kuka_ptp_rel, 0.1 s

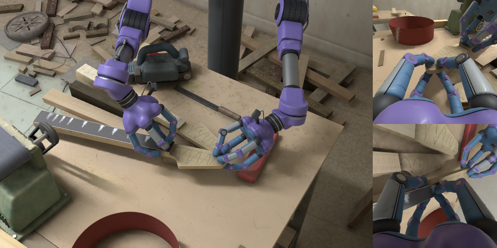R joints 42 19 66 87 -117 23, 754 -306 110, 26 51 -82, 91 16 39, 32, tips 0 -40 178, 12 -1 167, -1 12 167, -38 5 178. L joints 49 -14 33 85 -63 67, 820 -147 97, 39 -88 -26, -52 -45 72, 18, tips 0 20 175, 20 5 175, -1 -18 174, -19 -3 175. Camera 1640 -306 1185, -67 5 -74, 10 99 -2

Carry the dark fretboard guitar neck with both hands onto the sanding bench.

R: PTP_REL {A1 1.37, A2 -0.74, A3 -3.19, A4 -0.51, A5 1.52, A6 -2.46}
R: GRIP(16.5)
L: PTP_REL {A1 0.84, A2 0.46, A3 -1.39, A4 0.06, A5 0.83, A6 -1.23}
L: GRIP(3.5)
